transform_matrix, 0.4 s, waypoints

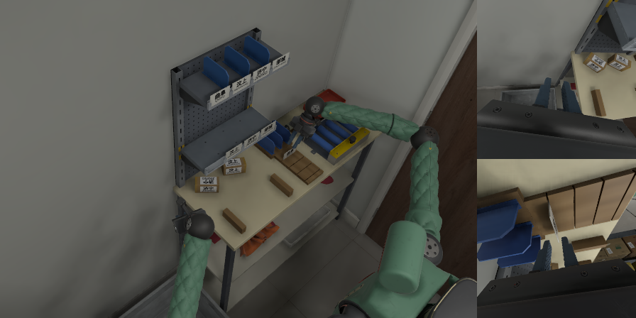R 792 -327 93, 0 50 -86, -100 0 0, 22. L 731 367 248, 68 -18 -71, -26 -97 0, 22. Base. Camera 9 919 1656, 43 -48 -76, -68 -73 8
right matrix: 0.000 -1.000 0.003 0.792 -0.863 0.002 0.505 -0.327 -0.505 -0.003 -0.863 0.093; gripper: 0.022
left matrix: 0.682 -0.257 0.684 0.731 -0.181 -0.966 -0.183 0.367 0.708 0.001 -0.706 0.248; gripper: 0.022
base: 0.000 0.000 0.000

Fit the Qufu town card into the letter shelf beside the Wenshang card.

right matrix: 0.000 -1.000 0.004 0.792 -0.864 0.002 0.504 -0.328 -0.504 -0.003 -0.864 0.056
left matrix: 0.683 -0.257 0.684 0.732 -0.180 -0.966 -0.184 0.367 0.708 0.002 -0.706 0.248
